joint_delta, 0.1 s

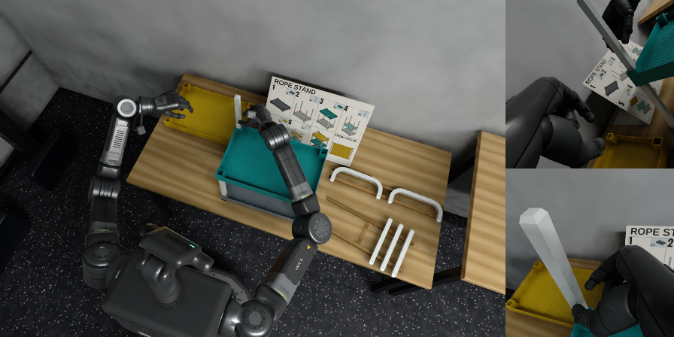R joints 88 17 -57 71 64 -57 64, 694 37 335, 0 72 -70, 100 -2 -1, 12, tips 20 28 123, 15 67 125, 6 43 66, -10 42 58, -22 41 52. L joints 64 35 -14 75 86 -73 -42, 661 252 306, 32 -39 -86, -52 69 -51, 12, tips 15 -28 124, 15 -66 125, 6 -44 74, -10 -40 66, -22 -39 60. Torso joints 166. Base. Camera 53 -228 1437, 39 14 -91, 33 -94 0

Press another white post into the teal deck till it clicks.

R487550522531532493457504t495497501i500501500m500500506r500499504l500500503 L499500500501500500500499t500500500i500500500m500501499r500500500l500500500 B500500500
